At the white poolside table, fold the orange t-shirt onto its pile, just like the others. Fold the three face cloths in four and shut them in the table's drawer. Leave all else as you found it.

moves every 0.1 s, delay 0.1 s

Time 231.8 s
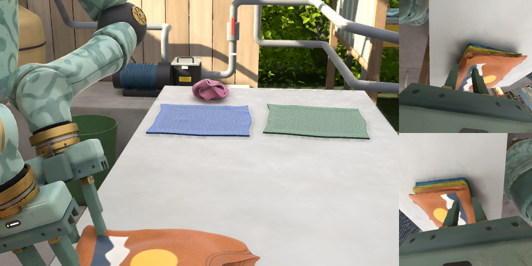C520 R460601393534593511406533510030e370550387 L463599419532590469595468505030e465536504

R489485498501499512500 L490484504501504511500
R492479496501498512505 L494478506501504511505
R499472495501498512500e527500482 L500472508501504511500
R507467496501498512500e538498480 L508468510500504511500
R516463497501499511500e548493470 L516466511500503511500
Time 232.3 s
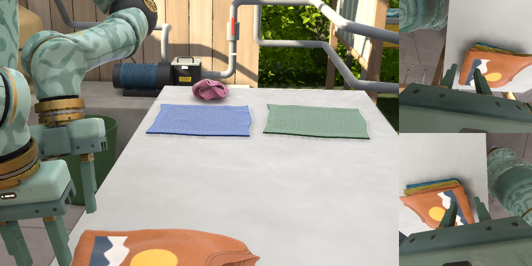C520 R456591391514598513401513508040e378551379 L459590421512594469599487498040e471531508

R520466497501499510500e549489465 L521468510501503509500
R514478498 L515479506501502506500
R505491499 L505492502
hold
R499499500500500500500
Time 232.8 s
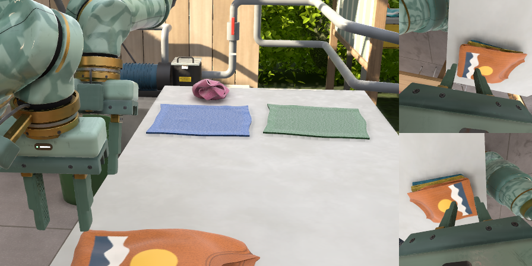C520 R463579390501599514400500506040e395547367 L466577425498595469600500494040e479521514

hold
hold
hold
R500500500
L500500500
